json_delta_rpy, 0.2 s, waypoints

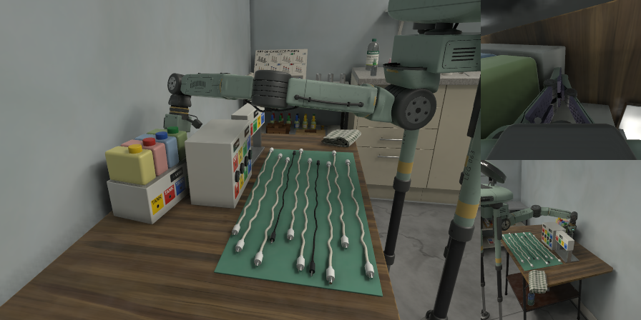R 871 -221 833, 17 25 -95, -44 -85 -30, 0. Base. Camera 736 808 1229, -8 -92 -37, -99 10 -4

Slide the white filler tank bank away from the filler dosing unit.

{"arm": {"position": {"x": 9.7, "y": 22.1, "z": 0.0}, "rotation": {"roll": 2.3, "pitch": -0.9, "yaw": 0.8}}, "base": {"forward": 0.1, "left": 0.1, "turn_left": 0.0}}
